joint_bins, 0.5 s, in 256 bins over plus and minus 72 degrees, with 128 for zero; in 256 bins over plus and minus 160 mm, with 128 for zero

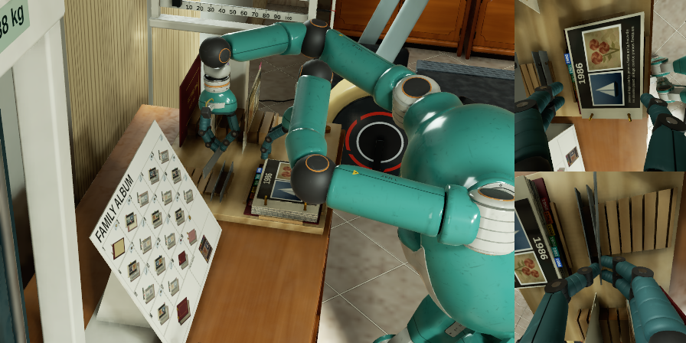R joints 102 83 -65 93 104 -96 59, 517 -326 100, -7 7 -99, 92 -39 -9, 0, tips 0 -7 144, 12 7 146, -12 6 146. L joints 121 8 -60 87 82 -97 77, 364 -214 121, 12 -16 -98, -88 43 -18, 112, tips 0 68 146, 12 -61 147, -12 -61 147. Torso joints 393. Base. Camera 691 1389 1104, -13 -84 -53, -99 12 5

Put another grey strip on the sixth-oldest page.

128 134 127 127 152 128 152 0 128 128 128 128 128 128 128 128 128 124 142 130 152 116 137 116 153 128 115 129 128 143 128 128 143 128 127 128 128 128
